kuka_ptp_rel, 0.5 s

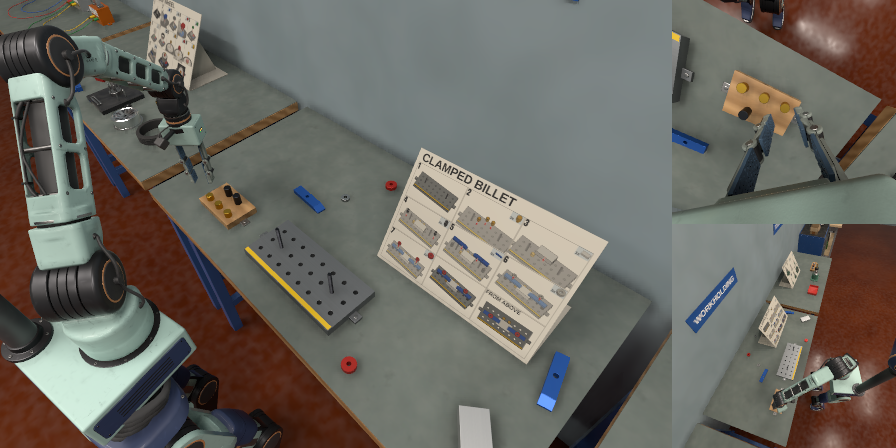R joints -42 36 -14 95 10 51 -3, 474 275 117, 0 -1 -100, -46 89 0, 38. Torso joints 406. Base. Camera -47 -609 869, 54 43 -73, 56 -82 -7

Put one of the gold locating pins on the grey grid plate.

PTP_REL {A1 1.21, A2 4.71, A3 1.86, A4 -0.24, A5 -0.01, A6 -4.63, A7 -3.20}
